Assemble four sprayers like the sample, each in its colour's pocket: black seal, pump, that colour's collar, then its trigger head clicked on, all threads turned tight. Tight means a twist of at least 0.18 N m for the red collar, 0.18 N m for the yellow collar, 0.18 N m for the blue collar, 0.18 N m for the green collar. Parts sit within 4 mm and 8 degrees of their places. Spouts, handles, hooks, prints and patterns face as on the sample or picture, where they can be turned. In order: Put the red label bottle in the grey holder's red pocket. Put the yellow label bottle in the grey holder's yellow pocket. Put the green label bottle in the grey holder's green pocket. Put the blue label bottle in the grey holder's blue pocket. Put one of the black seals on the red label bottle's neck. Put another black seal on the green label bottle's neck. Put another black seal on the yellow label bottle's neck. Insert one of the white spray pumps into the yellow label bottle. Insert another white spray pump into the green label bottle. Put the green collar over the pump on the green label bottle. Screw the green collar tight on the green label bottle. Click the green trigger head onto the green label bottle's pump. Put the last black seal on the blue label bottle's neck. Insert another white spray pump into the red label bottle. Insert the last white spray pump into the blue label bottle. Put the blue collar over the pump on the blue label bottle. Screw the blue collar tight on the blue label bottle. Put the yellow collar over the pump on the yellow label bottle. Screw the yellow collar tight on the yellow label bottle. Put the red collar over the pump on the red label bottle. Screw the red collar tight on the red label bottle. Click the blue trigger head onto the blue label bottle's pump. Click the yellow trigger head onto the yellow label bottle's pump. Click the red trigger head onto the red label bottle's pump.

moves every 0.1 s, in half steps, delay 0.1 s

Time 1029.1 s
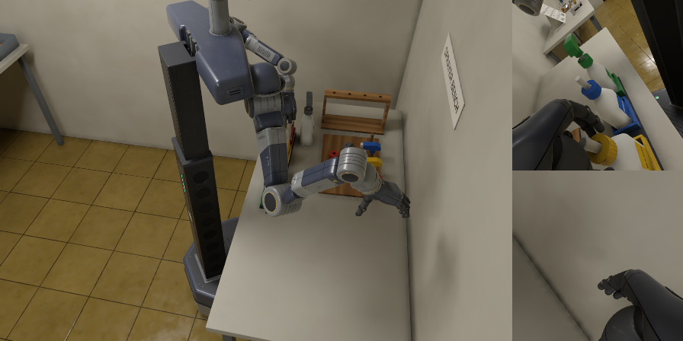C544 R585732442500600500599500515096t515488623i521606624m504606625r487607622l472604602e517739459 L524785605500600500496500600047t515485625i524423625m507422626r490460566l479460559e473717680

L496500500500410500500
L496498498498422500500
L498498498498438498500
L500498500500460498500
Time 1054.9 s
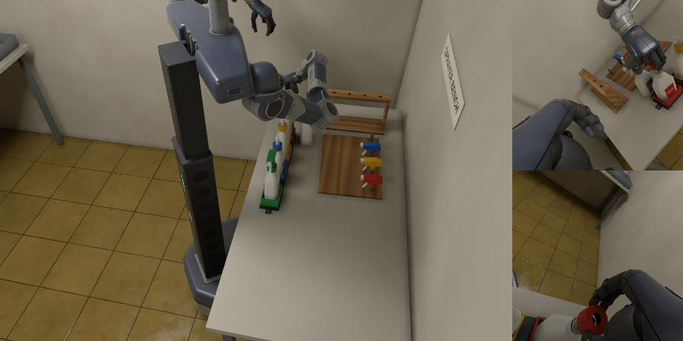C544 R531775634500600499413501549032t515523624i524569625m506570625r490542556l478542551e556733549 L504732707500600500411500545048t515485624i523422626m506421625r490460566l478460559e422682673

R498512498t502512497m500495498r500501500
R498514498
R498518498
R498522498
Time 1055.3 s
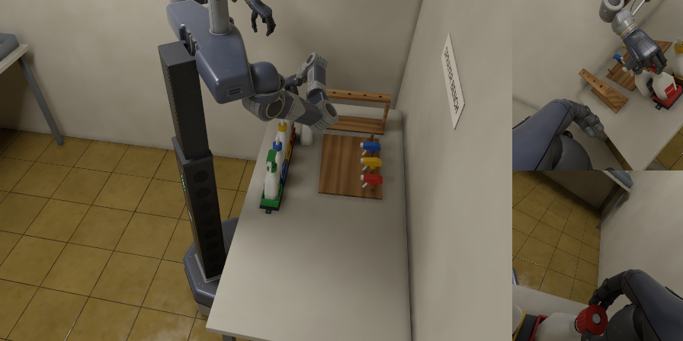C544 R531778634500600499413501549032t516523624i524569625m506570625r490543556l478542551e555734549 L504732706500600500411500545048t515485624i523422626m506421625r490460566l478460559e422682673

R498524496
R498524496
R498518498
R498512498
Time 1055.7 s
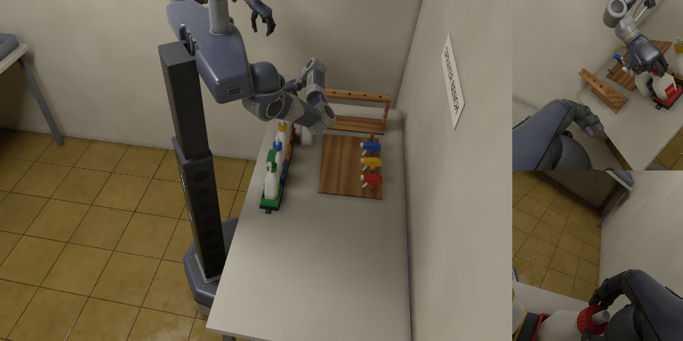C544 R531783634500600499413501549032t516523624i524569625m506570625r490543556l478542551e553736549 L504732706500600500411500545048t515485624i523422626m506421625r490460566l478460559e422682673

hold
hold
hold
R500500498500514500500t501514497i498493498m500494498
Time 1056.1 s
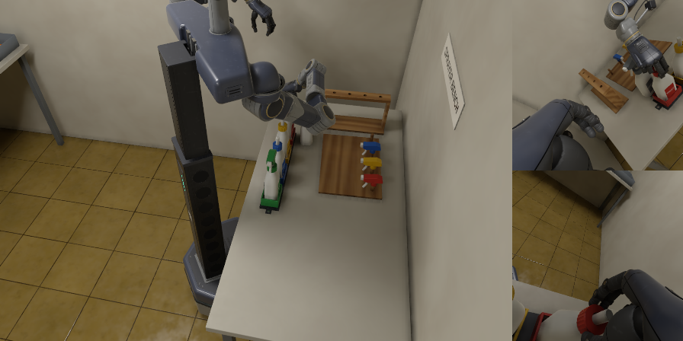C544 R531785634500600499413501549032t516523624i524569625m506570625r490543556l478542551e553736549 L504732706500600500411500545048t515485624i523422626m506421625r490460566l478460559e422682673

R500500498502532500500
R500500496502562498500e502532448
R498500494500590498500
R498500496500600500500
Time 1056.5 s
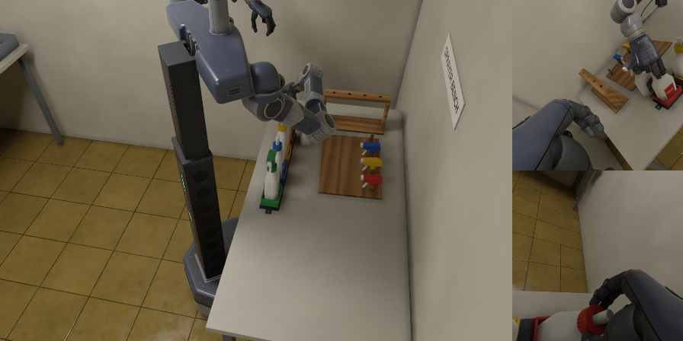C544 R531785635501600499428501570032t515523624i524569625m506570625r490543556l478542551e553740542 L504732707500600500411500545048t515485624i523422626m506421625r490460566l478460559e422683673

R498500498502600500500
R496500498502600500500
R496500498500600500500
R498500500498602498500
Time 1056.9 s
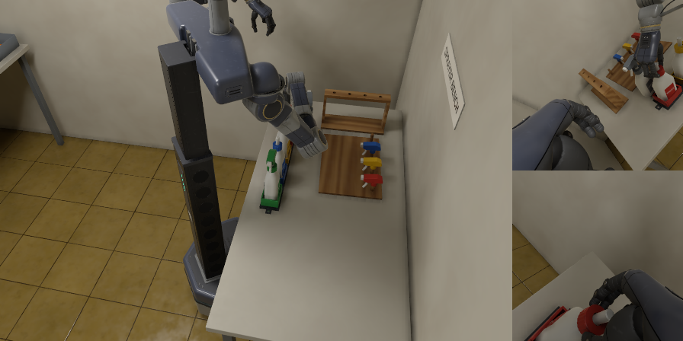C544 R530785634499600500505500600032t515523624i523569625m506570625r490543556l478542551e546750533 L504732706500600500411500545048t515485624i523422626m506421625r490460566l478460559e422683673

R498500500500604498500
R498500498500606498500e466492562
R500500498498606498500
R500500498498606498500
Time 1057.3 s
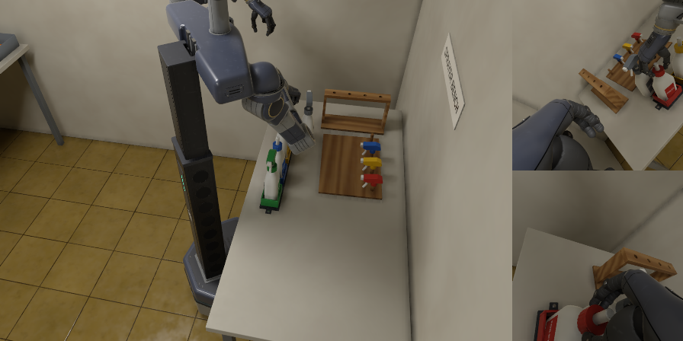C544 R530785634500600500575500567032t515523624i523569625m506570625r490543556l478542551e537752541 L504732706500600501411500545048t515485624i523422626m506421625r490460566l478460559e422682673

R498498498500604500500
R496498498500588500500
R496498498498566498500
R498498496498538500500
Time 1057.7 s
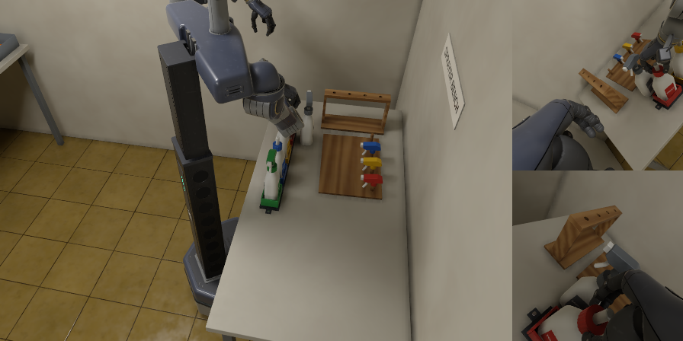C544 R530785635500600500600500502032t515523624i523569625m506570625r490543556l478542551e527747558 L504732707500600500411500545048t515485624i523422626m506421625r490460566l478460559e422682673

R498498496500514500500
hold
hold
Rt501513497i500494499
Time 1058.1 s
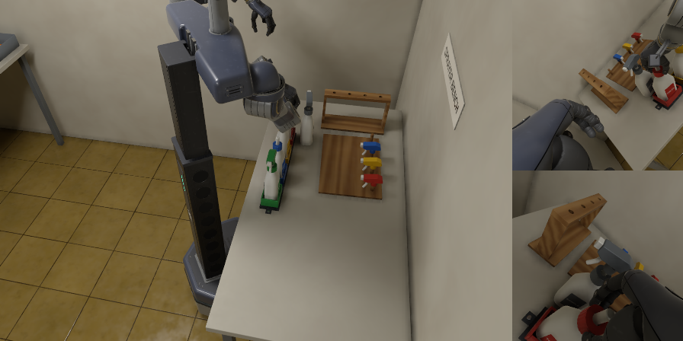C544 R530785635500600500600500490032t515523624i523569625m506570625r490543556l478542551e525744562 L504732706500600501411500545048t515485624i523422626m506421625r490460566l478460559e422682673

R500500498t501506499i500497499m500497499
Rt500499500i500501500m500501500
R498500498500498500500t500498500i499502500m500502500
R498500496500486500500t500497500i499503500m500503500
R500498496500468500500t500496500i500504500m500504500
R502498498500438500500t500495500i500506500m500505500r500498502l500499501e537522454
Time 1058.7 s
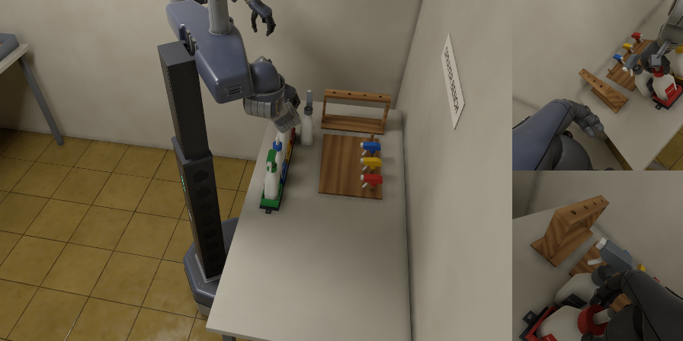C544 R530785635500600500600500495036t515521624i523571625m506573625r490543556l478542551e525745561 L504732707500600500411500545048t515485624i523422626m506421625r490460566l478460559e422682673

R500498498502410502500r500499504l501498505
R498500494502398502500i500503500r500497505l500499504
R498498494500396500500r500499506l500500504
R498498496500396500500l500499504e537512430
